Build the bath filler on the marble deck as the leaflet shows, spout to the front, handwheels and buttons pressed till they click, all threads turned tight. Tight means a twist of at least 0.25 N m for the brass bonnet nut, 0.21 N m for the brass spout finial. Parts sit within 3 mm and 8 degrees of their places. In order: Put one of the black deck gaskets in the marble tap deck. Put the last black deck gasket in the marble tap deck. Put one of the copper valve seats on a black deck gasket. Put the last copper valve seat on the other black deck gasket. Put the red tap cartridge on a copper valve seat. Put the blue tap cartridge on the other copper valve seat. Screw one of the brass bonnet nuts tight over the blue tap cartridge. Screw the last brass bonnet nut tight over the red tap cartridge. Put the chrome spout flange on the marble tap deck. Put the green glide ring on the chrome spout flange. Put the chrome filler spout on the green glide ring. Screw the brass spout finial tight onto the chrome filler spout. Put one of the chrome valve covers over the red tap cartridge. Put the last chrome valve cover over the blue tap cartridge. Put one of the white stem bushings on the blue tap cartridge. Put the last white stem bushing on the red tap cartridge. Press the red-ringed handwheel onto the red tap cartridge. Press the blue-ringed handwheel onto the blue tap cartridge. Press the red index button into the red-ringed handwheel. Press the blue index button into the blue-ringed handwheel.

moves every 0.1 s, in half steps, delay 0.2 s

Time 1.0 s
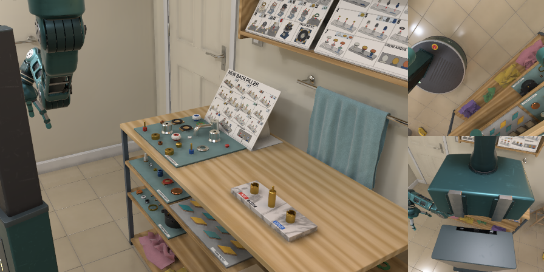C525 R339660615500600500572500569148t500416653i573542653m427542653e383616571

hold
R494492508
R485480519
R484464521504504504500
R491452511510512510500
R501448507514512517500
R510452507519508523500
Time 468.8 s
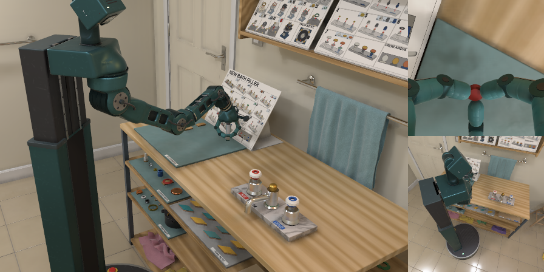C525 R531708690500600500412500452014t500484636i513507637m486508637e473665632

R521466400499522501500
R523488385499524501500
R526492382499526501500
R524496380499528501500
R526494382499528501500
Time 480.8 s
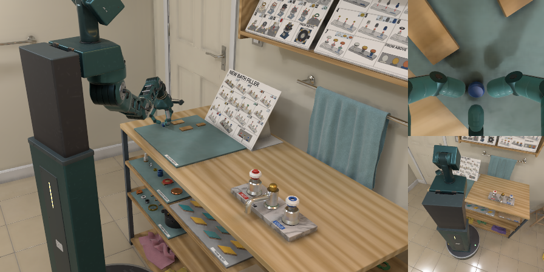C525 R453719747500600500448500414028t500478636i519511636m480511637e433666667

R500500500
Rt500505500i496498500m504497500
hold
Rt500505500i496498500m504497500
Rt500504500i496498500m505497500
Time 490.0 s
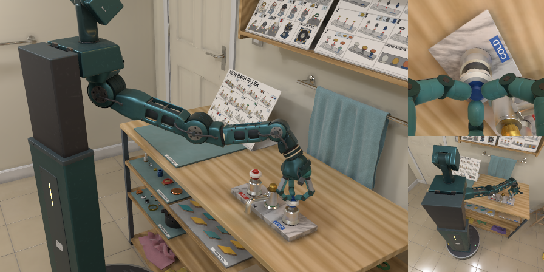C525 R578696546501600499415501552014t500485636i514508636m487507637e500645573

R500500500m518491486
R500494500m518491486
R500492500m518491486
Rt500507495i486492488m513494490
Rt500508494i485492487m515493489
Rt500510493i483491485m516492487
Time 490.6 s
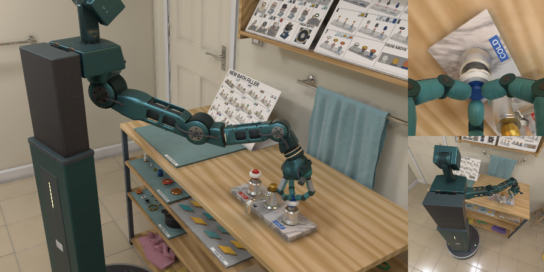C525 R578696546500600500414500552014t500485636i514508637m487507637e500645573

Rt500511492i482490483m518492485
Rt500506496i490495492m510495493
R500496500t500499500i499500500m501500500
R500498500i501500500m499500500
Rt500498500i502501500m498501500
R499502501t500497500i502501500m497501500
Rt500496500i504502500m495503500
Ri502501500
Rt500498500m498501499
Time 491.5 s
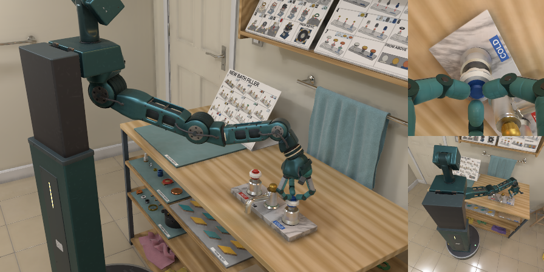C525 R578695546500600500415500552017t500483637i515509637m486508637e500645573

hold
hold
R500484500t500498500i502501499m498501500
R500462500t500492500i507504499m493504500
R494432497500502500500t500487501i511507501m489507501
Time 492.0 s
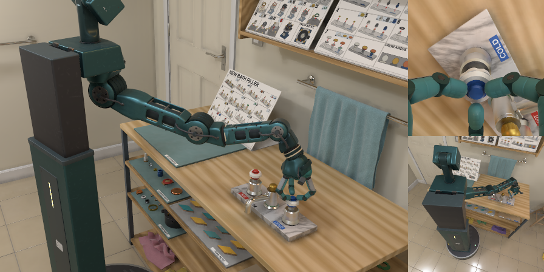C525 R578695546500600500414500552023t500480636i517510637m483510636e500645573

R482418490500504500500t500486506i514508508m486508508
R454434472500508500500t500489508
R426466454500514500500
R415492448501516501500
R421498451501516501500
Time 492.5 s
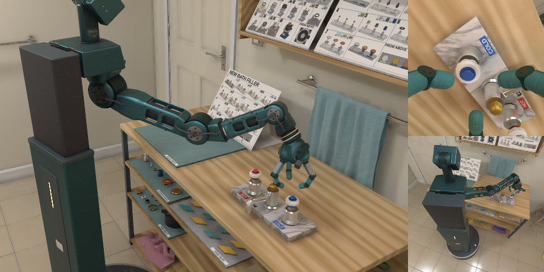C525 R572680542501600500417501555057t500463643i532518643m468519644e499645571

R443502466500512503500
R464502479500508503500
R483502491
hold
hold
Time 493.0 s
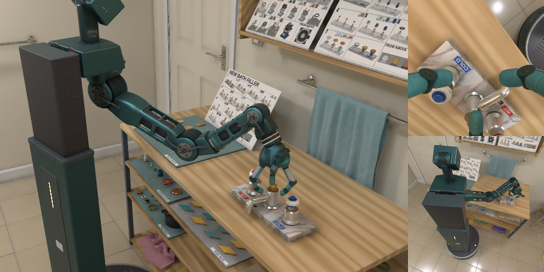C525 R556679533500600500423500564059t500462645i533519644m467519644e492658566

hold
hold
R500498500
R501498499
hold
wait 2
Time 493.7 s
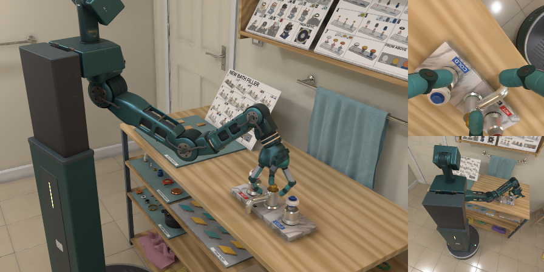C525 R556679533500600500423500564059t500462645i533519644m467519644e492657565

hold
hold
hold
hold
hold
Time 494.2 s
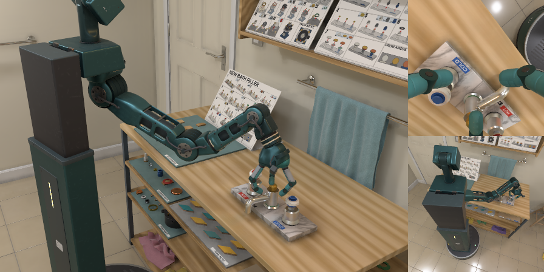C525 R557679533500600500423500564059t500462645i533519644m467519644e492657565

hold
hold
hold
hold
hold
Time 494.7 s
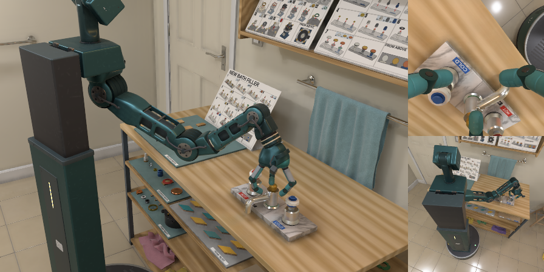C525 R557679533500600500423500564059t500462645i533519644m467519644e492657565

done
